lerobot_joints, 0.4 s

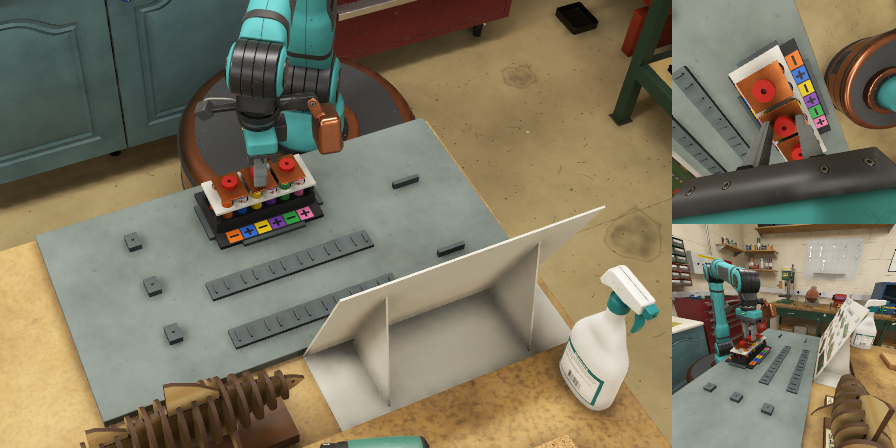R joints 23 -1 99 0 81 -109, 604 -232 112, 1 0 -100, -100 7 -1, 33. Base. Camera 1774 -478 1411, -61 20 -77, 26 96 5
{"j1.pos": 23.1, "j2.pos": -0.8, "j3.pos": 99.4, "j4.pos": 0.0, "j5.pos": 80.8, "j6.pos": -109.0, "grip.pos": 30, "forward.pos": 0.0, "left.pos": 0.0, "turn_left.pos": 0.0}

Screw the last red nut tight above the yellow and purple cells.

{"j1.pos": 23.0, "j2.pos": -0.6, "j3.pos": 99.2, "j4.pos": -0.1, "j5.pos": 81.4, "j6.pos": -109.5, "grip.pos": 0, "forward.pos": -0.1, "left.pos": 0.0, "turn_left.pos": 0.0}
